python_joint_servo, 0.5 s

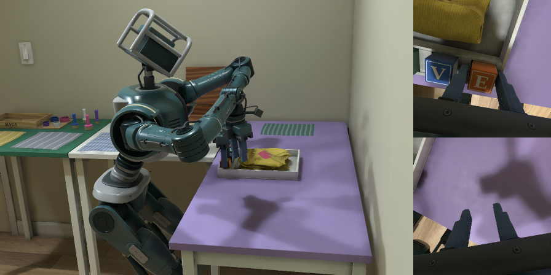R joints 99 46 -79 124 101 -95 35, 364 -132 936, 8 9 -99, 70 -71 -1, 35. L joints 112 28 -109 134 98 -72 100, 280 78 835, 0 1 -100, -2 -100 -1, 43. Torso joints 265. Base. Camera 582 -1645 1497, -20 93 -31, 98 20 -5
right.servo_j([1.730, 0.800, -1.377, 2.158, 1.771, -1.654, 0.611])
right.gripper.move(0.035)
left.servo_j([1.946, 0.497, -1.904, 2.338, 1.716, -1.249, 1.740])
left.gripper.move(0.043)
torso.move(0.265)
base.move(0.000, 0.000, 0.000)

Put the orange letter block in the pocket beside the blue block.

left.servo_j([1.962, 0.505, -1.883, 2.338, 1.747, -1.263, 1.729])
